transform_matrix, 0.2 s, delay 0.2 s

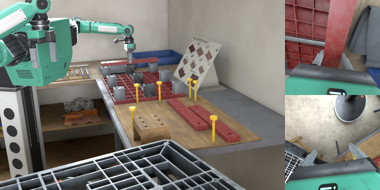R 327 -384 337, 0 0 -100, 0 100 0, 110. L 270 711 114, -1 -1 -100, -50 87 -1, 56. Base. Camera 1043 -1464 576, -29 91 -29, 96 29 -4
right matrix: -1.000 0.001 -0.002 0.327 0.001 1.000 -0.002 -0.384 0.002 -0.002 -1.000 0.337; gripper: 0.110
left matrix: -0.867 -0.498 -0.005 0.270 -0.498 0.867 -0.010 0.711 0.009 -0.006 -1.000 0.114; gripper: 0.056
base: 0.000 0.000 0.000

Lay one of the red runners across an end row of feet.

right matrix: -1.000 0.001 -0.002 0.327 0.001 1.000 -0.001 -0.384 0.002 -0.001 -1.000 0.337
left matrix: -0.868 -0.494 0.041 0.271 -0.495 0.860 -0.126 0.719 0.027 -0.130 -0.991 0.112; gripper: 0.046
